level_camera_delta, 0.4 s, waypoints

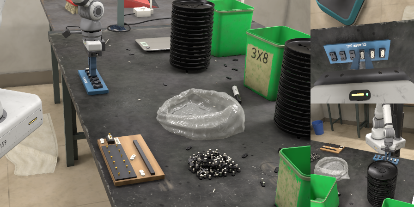R -206 586 1539, 0 100 -1, -31 1 95, 14. Camera 1385, 1 42 91, 100 -3 0

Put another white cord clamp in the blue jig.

R501486498500500500516
